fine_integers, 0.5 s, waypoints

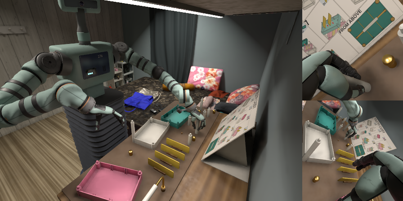R 421 -212 1020, 5 7 -100, 61 78 9, 81, tips 13 -10 103, 18 89 104, 3 90 105. L 653 207 847, 0 0 -100, -99 -12 0, 11, tips 12 -25 104, 18 -47 106, 3 -50 105. Base. Camera 852 -509 1374, -53 72 -44, 81 59 -2
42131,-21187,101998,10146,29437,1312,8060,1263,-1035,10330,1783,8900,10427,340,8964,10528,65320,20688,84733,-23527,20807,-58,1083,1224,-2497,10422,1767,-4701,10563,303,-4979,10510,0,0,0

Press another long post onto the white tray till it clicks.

42123,-21187,102001,10145,29435,1312,8060,1258,-1031,10331,1785,8896,10429,337,8961,10529,64822,19746,86882,-23163,21215,-49,0,1338,-3629,10125,1696,-3877,10254,357,-4631,10358,-3,11,0
